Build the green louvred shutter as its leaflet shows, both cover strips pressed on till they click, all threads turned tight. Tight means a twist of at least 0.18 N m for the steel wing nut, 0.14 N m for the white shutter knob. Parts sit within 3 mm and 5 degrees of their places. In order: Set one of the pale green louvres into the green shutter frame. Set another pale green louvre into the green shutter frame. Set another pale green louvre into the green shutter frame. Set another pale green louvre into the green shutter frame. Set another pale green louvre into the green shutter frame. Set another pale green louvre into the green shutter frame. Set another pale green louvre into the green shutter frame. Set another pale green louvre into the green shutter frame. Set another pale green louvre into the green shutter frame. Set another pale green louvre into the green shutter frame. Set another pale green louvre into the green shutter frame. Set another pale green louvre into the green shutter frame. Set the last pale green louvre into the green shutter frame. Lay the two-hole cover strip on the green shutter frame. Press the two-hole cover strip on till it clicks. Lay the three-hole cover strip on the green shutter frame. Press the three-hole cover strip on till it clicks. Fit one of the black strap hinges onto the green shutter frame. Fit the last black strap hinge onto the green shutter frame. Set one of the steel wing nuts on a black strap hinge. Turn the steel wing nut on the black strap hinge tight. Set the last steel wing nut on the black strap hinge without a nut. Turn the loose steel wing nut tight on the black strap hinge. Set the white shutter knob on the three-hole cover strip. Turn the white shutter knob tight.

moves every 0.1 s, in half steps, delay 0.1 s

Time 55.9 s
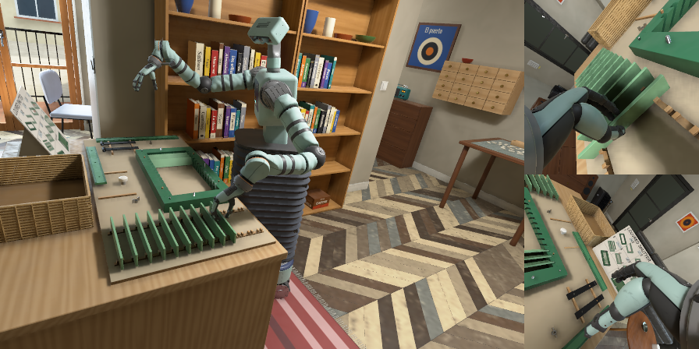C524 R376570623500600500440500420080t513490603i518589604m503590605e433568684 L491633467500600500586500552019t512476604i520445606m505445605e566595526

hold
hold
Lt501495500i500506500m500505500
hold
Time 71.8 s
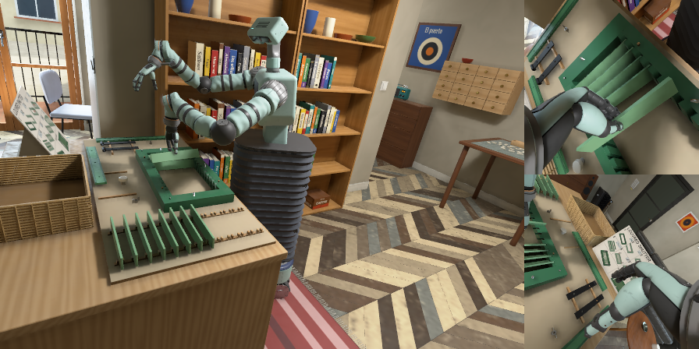C524 R376570623500600500440500420080t513490603i518589604m503590605e433568684 L426619562534580450550440438001t512468604i521456606m506453605e476579521

L478524559496520489500
L492530527498508496500
L500522507
hold
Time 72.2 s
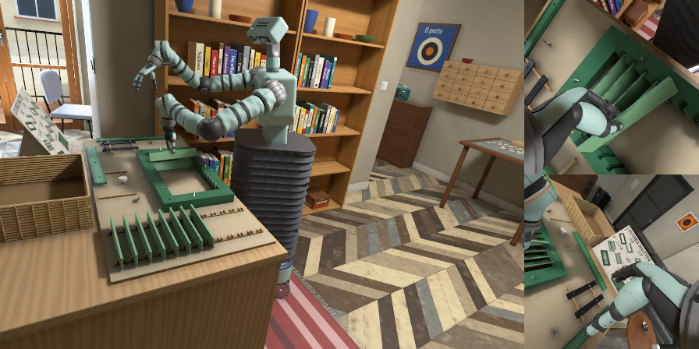C524 R376570623500600500440500420080t513490603i518589604m503590605e433568684 L422624570534576445539435435001t512468605i521456606m506453605e469581529

hold
L502502501
hold
hold
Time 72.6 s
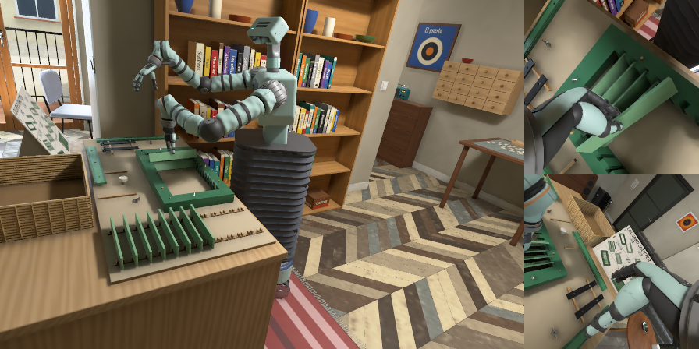C524 R376570623500600500440500420080t513490603i518589604m503590605e433568684 L422624570533577445540436435001t512468605i521456606m506453605e469582529

L502500501499498504500
L503500500498496506500
L503500500499494504500
L500502500499492504500
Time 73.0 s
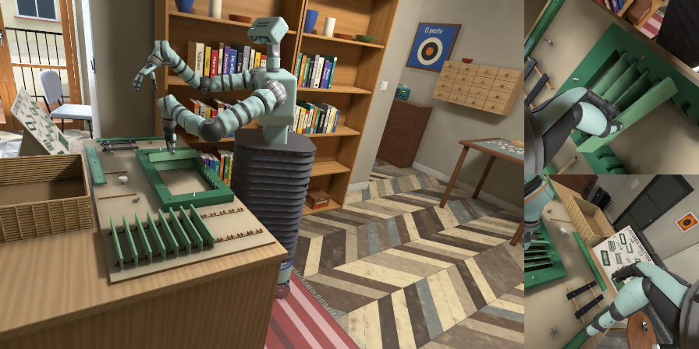C524 R376570623500600500440500420080t513490603i518589604m503590605e433568684 L422624570533577445544436436001t512468605i521456606m506453605e470582529

L500502500498492506500
L502500501498494506500
L502500501498494506500
L502500501499494504500
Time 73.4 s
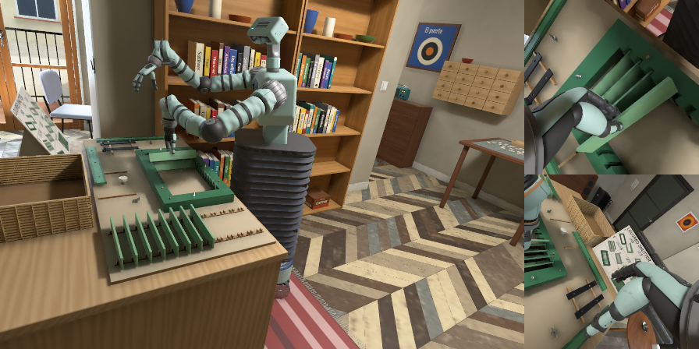C524 R376570623500600500440500420080t513490603i518589604m503590605e433568684 L422624569532578446550438440001t512468605i521456606m506453605e471582528

hold
hold
L504504501498502503500
L506504499496504505500
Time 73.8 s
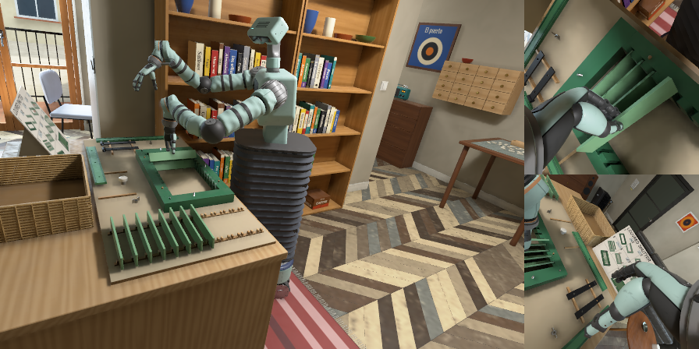C524 R376570623500600500440500420080t513490603i518589604m503590605e433568684 L422624569532578446551438440001t512468605i521456606m506453605e471582528

L506504499496504505500
L506506499496502505500t504485495
L505508496
L504508495
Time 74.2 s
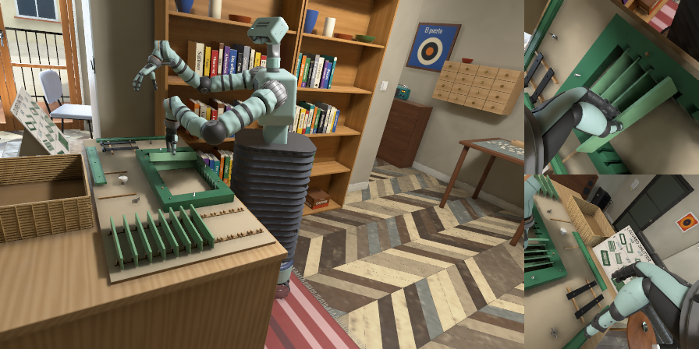C524 R376570623500600500440500420080t513490603i518589604m503590605e433568684 L423625569528578444552439441001t513468605i521456606m506453605e472583527

L504508495
L505508496
L507506500
L508504503
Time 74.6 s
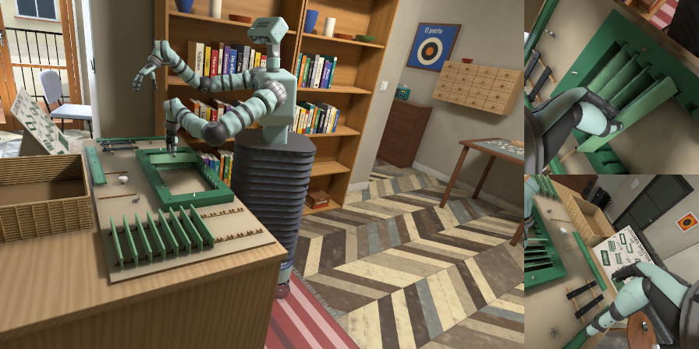C524 R376570623500600500440500420080t513490603i518589604m503590605e433568684 L424627568528578444552438441001t513468605i521456606m506453605e473584526

L506504499501500498500
L502506497502498497500
L501506496504494495500
L501506496504494495500
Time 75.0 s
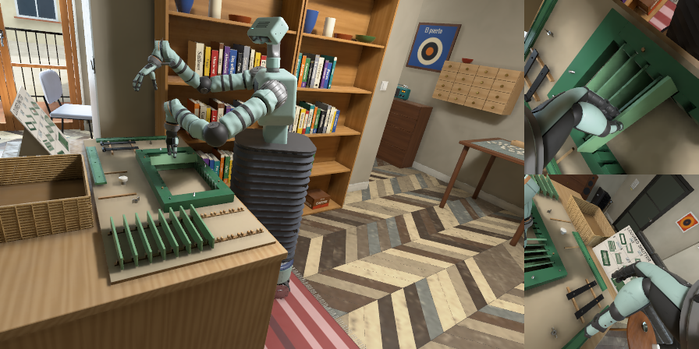C524 R376570623500600500440500420080t513490603i518589604m503590605e433568684 L424628567531578446552438441001t513468605i521456606m506453605e474584526

hold
hold
L502502501
Lt504485494m499508496
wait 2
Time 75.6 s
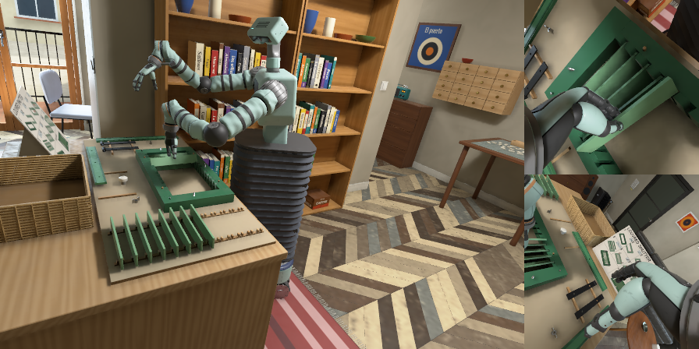C524 R376570623500600500440500420080t513490603i518589604m503590605e433568684 L424628567532578447552438441001t513468605i521456606m506453605e474584526

L504502498511502508500
L506504495522502517500e546528479
L510508490526502522500
L511510488528502523500
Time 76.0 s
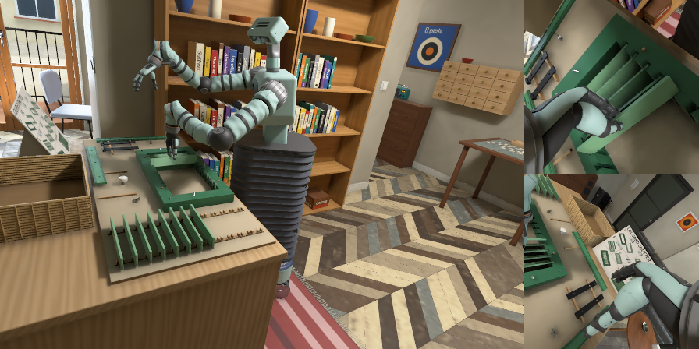C524 R376570623500600500440500420080t513490603i518589604m503590605e433568684 L425629566523588458557453433001t513468604i521456606m506453605e483589522

L511512488529504522500
L510514487529504522500
L510514487527502520500
L510514490526502519500
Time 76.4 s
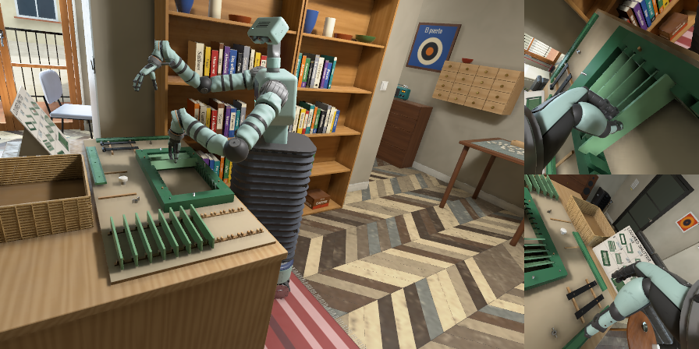C524 R376570623500600500440500420080t513490603i518589604m503590605e433568684 L426631563507597477561478424001t513468604i521455606m506453606e497595518

L509514492521502518500
L508514493515502514500t505487496m498510495
hold
L500506500503500502500
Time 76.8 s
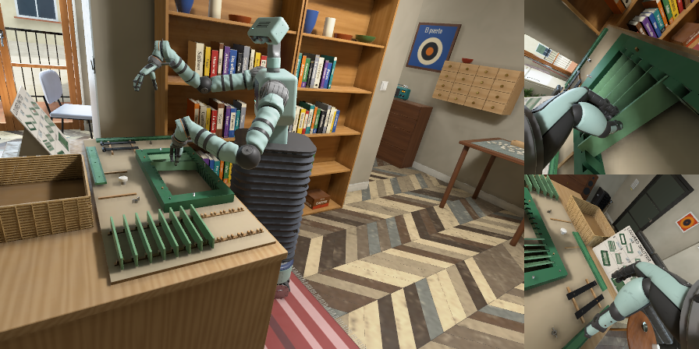C524 R376570623500600500440500420080t513490603i518589604m503590605e433568684 L427633562498599488561492421002t513468604i522454606m505452606e506599518

L500506500
hold
Lt504490497i497509497m500508496
Lt501497499i499503499m500503499
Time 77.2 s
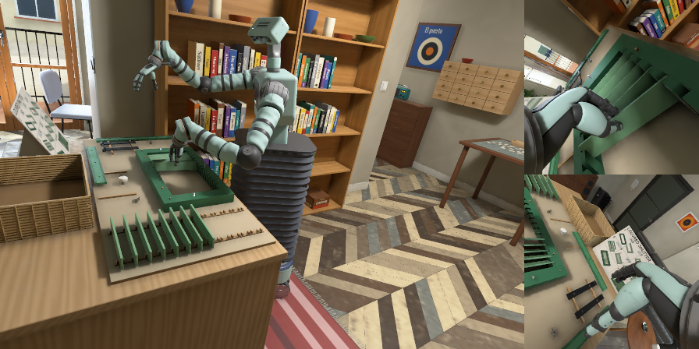C524 R376570623500600500440500420080t513490603i518589604m503590605e433568684 L427633562497599489561493421002t512468604i522454607m504452606e506599518

Lt500501500i500499500m500499500
Lt500501500
Lt500502500i500498500m500498500
Lt500502500i499498500m500498500
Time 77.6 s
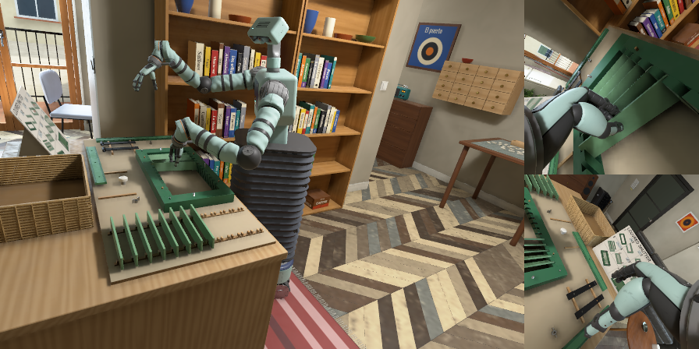C524 R376570623500600500440500420080t513490603i518589604m503590605e433568684 L427633562497599489561493421007t512470605i522452607m504450607e506599518

Lt500504499i500496499m499496499
Li500497499m499495499
Lt501503500i500498500
Lt501500501m500495501
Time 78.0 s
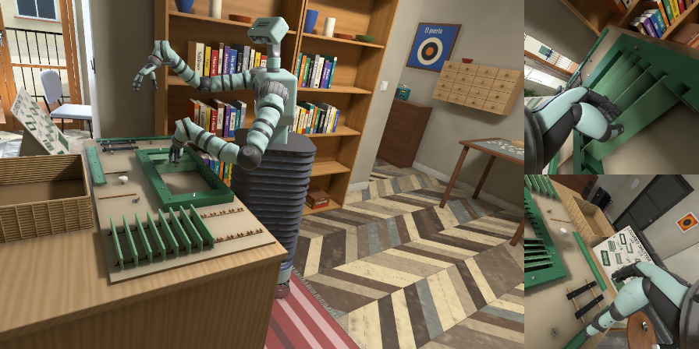C524 R376570623500600500440500420080t513490603i518589604m503590605e433568684 L427633562497599489561493421013t512474604i522448606m504449605e506599518

L499498504m500494501
L496482512t500498500m500494502
L492464517m500494502
L498444503500496500500i500499500m501500501e481474486
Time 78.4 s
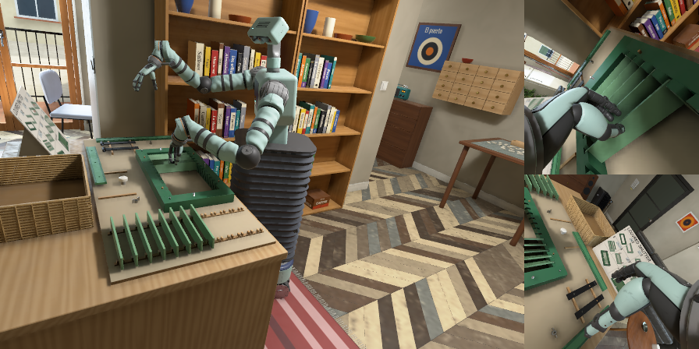C524 R376570623500600500440500420080t513490603i518589604m503590605e433568684 L426629564497599489561493421014t513473604i521448606m504443606e504597517

L510434477500490500500i499499499m501504499e499464474
L527454438502478501500
L538478406504468501500i499500499m501503499
L541488391504464501500e582468467
